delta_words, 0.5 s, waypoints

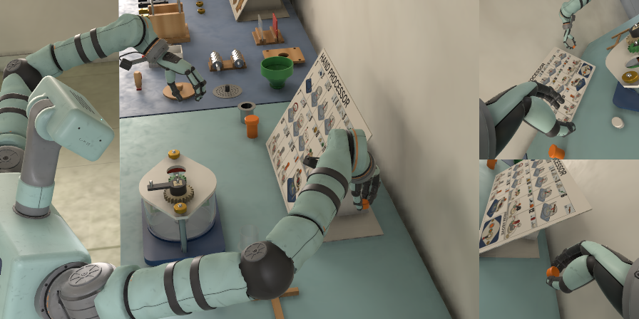R 210 914 1234, 1 100 0, 61 -1 79, 15, tips 13 24 104, 20 52 105, 6 52 105. L -156 876 1627, 24 97 -10, -89 26 37, 38, tips 13 -14 104, 20 -64 105, 5 -65 105. Base. Camera 1082, -2 55 84, 100 4 0

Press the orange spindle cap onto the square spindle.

R left 164 up 76 near 8 ccw 34 tipleft 1 close 15t501510497i499494498m500494498 L right 0 close 1t501500500i500500500 B500500500
